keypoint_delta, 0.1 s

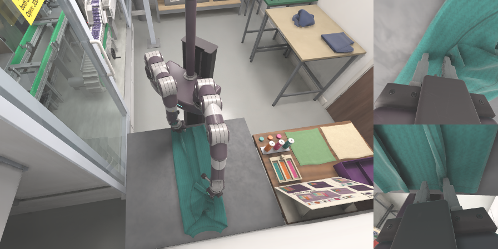R -48 1137 645, 23 96 18, -96 25 -12, 30. L 151 1137 208, 5 100 -7, -83 0 -56, 30. Base. Camera 1302, -1 85 52, 100 1 0

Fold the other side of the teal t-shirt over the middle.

R501500500503499500503500501 L504499501 B500500500
